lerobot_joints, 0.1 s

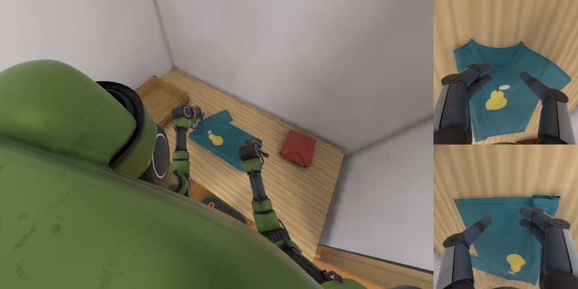R joints -44 4 100 -35 -67 -133, 480 58 74, 16 0 -99, -99 1 -16, 47, tips 0 -33 146, 12 31 147, -12 31 147. L joints 36 -2 106 30 -64 141, 482 434 74, 16 0 -99, 99 -1 16, 47, tips 0 33 146, 12 -31 146, -12 -31 147. Torso joints 671. Base. Camera 86 36 857, 38 25 -89, 55 -84 0
{"right_j1.pos": -43.5, "right_j2.pos": 3.7, "right_j3.pos": 99.7, "right_j4.pos": -34.7, "right_j5.pos": -67.5, "right_j6.pos": -133.1, "right_grip.pos": 37, "right_thumb_x.pos": 0.0, "right_thumb_y.pos": -32.6, "right_thumb_z.pos": 145.5, "right_index_x.pos": 11.5, "right_index_y.pos": 31.2, "right_index_z.pos": 146.7, "right_middle_x.pos": -11.5, "right_middle_y.pos": 31.3, "right_middle_z.pos": 147.0, "left_j1.pos": 35.7, "left_j2.pos": -2.3, "left_j3.pos": 106.4, "left_j4.pos": 29.5, "left_j5.pos": -64.3, "left_j6.pos": 140.5, "left_grip.pos": 37, "left_thumb_x.pos": 0.0, "left_thumb_y.pos": 32.6, "left_thumb_z.pos": 145.5, "left_index_x.pos": 11.5, "left_index_y.pos": -30.9, "left_index_z.pos": 146.5, "left_middle_x.pos": -11.5, "left_middle_y.pos": -31.2, "left_middle_z.pos": 146.6, "t1.pos": 671.2, "forward.pos": 0.0, "left.pos": 0.0, "turn_left.pos": 0.0}

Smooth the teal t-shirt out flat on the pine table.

{"right_j1.pos": -40.4, "right_j2.pos": 7.6, "right_j3.pos": 95.7, "right_j4.pos": -30.9, "right_j5.pos": -67.5, "right_j6.pos": -136.5, "right_grip.pos": 37, "right_thumb_x.pos": 0.0, "right_thumb_y.pos": -32.7, "right_thumb_z.pos": 145.5, "right_index_x.pos": 11.5, "right_index_y.pos": 31.1, "right_index_z.pos": 146.7, "right_middle_x.pos": -11.5, "right_middle_y.pos": 31.2, "right_middle_z.pos": 147.1, "left_j1.pos": 32.8, "left_j2.pos": 2.1, "left_j3.pos": 102.3, "left_j4.pos": 25.8, "left_j5.pos": -65.2, "left_j6.pos": 144.1, "left_grip.pos": 37, "left_thumb_x.pos": 0.0, "left_thumb_y.pos": 32.6, "left_thumb_z.pos": 145.6, "left_index_x.pos": 11.5, "left_index_y.pos": -30.7, "left_index_z.pos": 146.5, "left_middle_x.pos": -11.5, "left_middle_y.pos": -31.4, "left_middle_z.pos": 147.0, "t1.pos": 671.2, "forward.pos": 0.1, "left.pos": 0.0, "turn_left.pos": 0.0}
